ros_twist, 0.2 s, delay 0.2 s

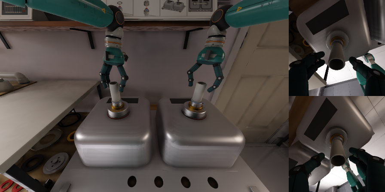R 577 -240 103, -15 11 -98, -72 -70 3, 61, tips 0 -40 146, 12 39 147, -12 39 147. L 573 129 101, -16 10 -98, -50 -86 -1, 61, tips 0 40 146, 12 -39 147, -12 -38 146. Base. Head 0 30. Camera 198 0 269, 87 0 -50, 0 -100 0

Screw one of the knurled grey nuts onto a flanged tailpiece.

right_twist: {linear: {x: 0.000, y: 0.000, z: 0.026}, angular: {x: 0.00, y: 0.00, z: 0.00}}
right_gripper: {position: 0.066}
right_thumb: {thumb_x: 0.000, thumb_y: 0.000, thumb_z: 0.000}
right_index: {index_x: 0.000, index_y: 0.000, index_z: 0.000}
right_middle: {middle_x: 0.000, middle_y: 0.000, middle_z: 0.000}
left_twist: {linear: {x: 0.000, y: 0.000, z: 0.036}, angular: {x: 0.00, y: 0.00, z: 0.00}}
left_gripper: {position: 0.065}
left_thumb: {thumb_x: 0.000, thumb_y: 0.000, thumb_z: 0.000}
left_index: {index_x: 0.000, index_y: 0.000, index_z: 0.000}
left_middle: {middle_x: 0.000, middle_y: 0.000, middle_z: 0.000}
cmd_vel: {linear: {x: 0.000, y: 0.000}, angular: {z: 0.00}}
head: {pan: 0.00, tilt: 0.00}
